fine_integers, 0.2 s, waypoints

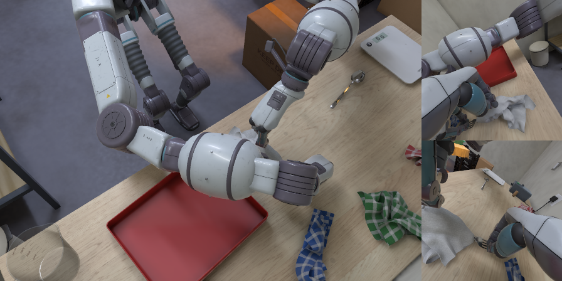R 899 -34 872, 1 1 -100, -4 100 1, 0, tips 20 49 153, 28 59 152, 7 54 147. L 735 -62 951, 0 0 -100, -31 95 0, 0, tips 16 -62 148, 30 -53 151, 4 -68 157. Base. Camera 1069 -467 1790, -41 29 -87, 58 82 0
89899,-3387,87232,-588,31269,113,0,2025,4871,15341,2762,5929,15248,669,5359,14747,73504,-6158,95116,5009,-31007,-54,0,1562,-6164,14802,2982,-5315,15149,378,-6751,15653,0,0,0

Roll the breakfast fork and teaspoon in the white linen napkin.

90573,-3647,84329,-581,31398,16,0,2596,8390,13747,2904,4280,14463,657,5546,14968,73489,-6401,94894,4823,-30983,-22,54,2420,-8059,13900,2791,-3849,14375,672,-5128,14817,0,-2,3
